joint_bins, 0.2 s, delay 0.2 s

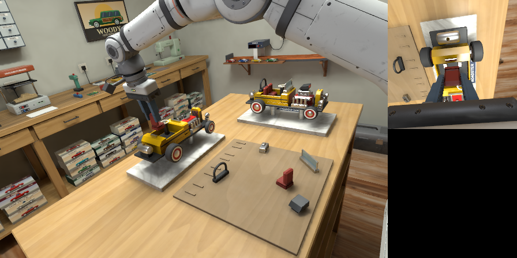R joints -2 53 53 -10 75 -83, 764 -7 193, -2 -17 -99, 100 -4 -1, 31. Torso joints 543. Camera 213 403 451, 62 -66 -43, -77 -62 -15

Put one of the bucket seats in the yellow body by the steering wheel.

128 129 126 128 128 128 0 128
